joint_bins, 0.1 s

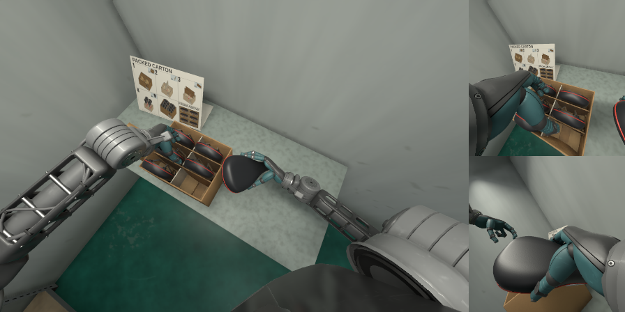R joints -43 22 0 122 137 -23 -57, 352 -164 277, 39 89 -25, 90 -31 31, 96, tips 14 -15 122, 21 110 122, 3 100 126, -13 102 121. L joints 77 36 -80 111 63 -73 68, 494 15 398, -24 -19 -95, -96 21 20, 74, tips 15 -3 124, 24 -91 126, 6 -91 125, -10 -40 66. Torso joints 457. Base. Head -30 68. Camera 209 -28 896, 32 -19 -93, -50 -86 0

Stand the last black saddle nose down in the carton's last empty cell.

127 115 130 131 132 128 124 240 128 128 128 128 128 128 128 128 128 128 128 128 132 122 127 127 131 121 146 196 128 128 128 128 128 128 128 128 128 128 128 128 129 128 128 128 128 128
